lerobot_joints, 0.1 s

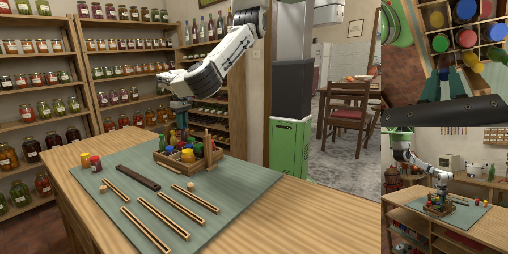R joints -13 64 105 121 -60 -91 -20, 512 -259 140, 0 -1 -100, 100 -1 0, 21. Torso joints 607. Base. Camera 1138 503 430, -63 -72 -29, -73 68 -9
{"j1.pos": -13.2, "j2.pos": 63.7, "j3.pos": 105.0, "j4.pos": 120.8, "j5.pos": -59.6, "j6.pos": -91.3, "j7.pos": -20.4, "grip.pos": 22, "t1.pos": 607.2, "forward.pos": 0.0, "left.pos": 0.0, "turn_left.pos": 0.0}

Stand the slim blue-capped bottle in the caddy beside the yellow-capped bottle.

{"j1.pos": -13.3, "j2.pos": 63.2, "j3.pos": 105.7, "j4.pos": 120.2, "j5.pos": -58.9, "j6.pos": -90.8, "j7.pos": -20.0, "grip.pos": 0, "t1.pos": 607.2, "forward.pos": 0.1, "left.pos": 0.0, "turn_left.pos": 0.0}
